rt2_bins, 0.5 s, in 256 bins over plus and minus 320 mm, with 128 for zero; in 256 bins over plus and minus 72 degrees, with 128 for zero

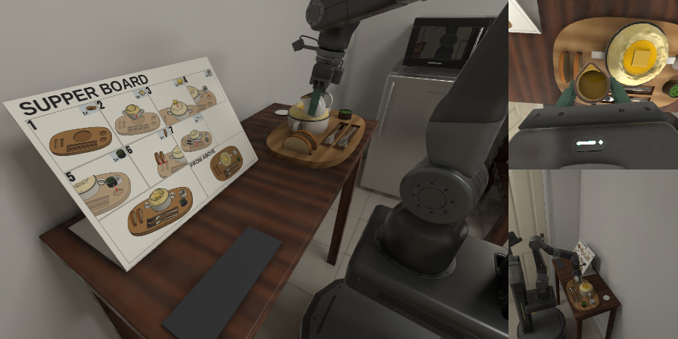R 389 -124 128, 15 3 -99, 20 -98 0, 59. Base. Camera 122 530 365, 50 -67 -54, -81 -59 -2

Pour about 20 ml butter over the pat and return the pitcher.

0 129 176 123 130 120 156 148 128 128 128
